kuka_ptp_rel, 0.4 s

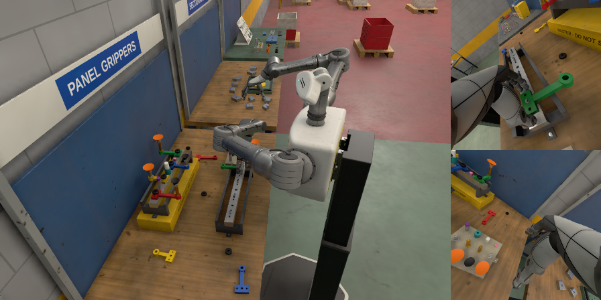R joints 98 118 -105 122 94 -42 11, 501 -551 333, 0 0 -100, 98 20 0, 104, tips 9 -10 133, 25 112 135, 6 113 135, -11 113 131. L joints 89 -11 -91 75 100 -106 -151, 437 -179 97, 5 1 -100, 26 -97 0, 67, tips 12 -11 134, 26 -92 136, 6 -97 135, -11 -43 71. Torso joints 841. Base. Camera -73 989 1134, 37 -72 -58, -90 -42 -5

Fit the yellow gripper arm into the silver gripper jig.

R: PTP_REL {A1 0.12, A2 0.00, A3 0.16, A4 0.02, A5 0.07, A6 -0.26, A7 0.06}
L: PTP_REL {A1 2.78, A2 5.12, A3 2.98, A4 5.67, A5 5.36, A6 -0.66, A7 6.05}
L: GRIP(67.9)
L: SET_middle({middle_x 1.1, middle_y 4.1, middle_z 0.0})
SET_torso({t1 -1.4})
